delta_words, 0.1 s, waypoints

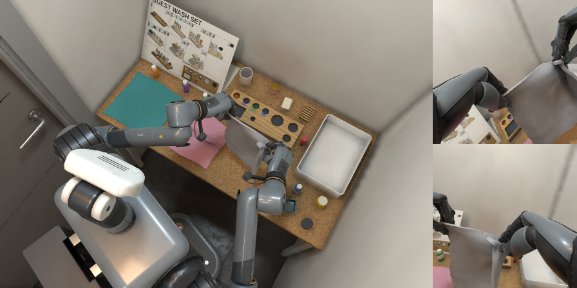R 171 1087 404, -21 77 60, 67 -34 67, 1, tips 15 37 124, 24 52 126, 6 56 126, -13 47 121. L 48 1087 524, 35 93 9, -75 34 -57, 0, tips 18 -38 125, 24 -53 126, 6 -53 126, -13 -48 121. Base. Camera 1408, 0 93 36, 100 0 0

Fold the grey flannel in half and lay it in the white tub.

R right 1 near 1 tipaway 0 close 1t507536482i498477489m500487493r500501500 L left 1 tipaway 0t505461479i498524489m500513493r500500500 B499500500
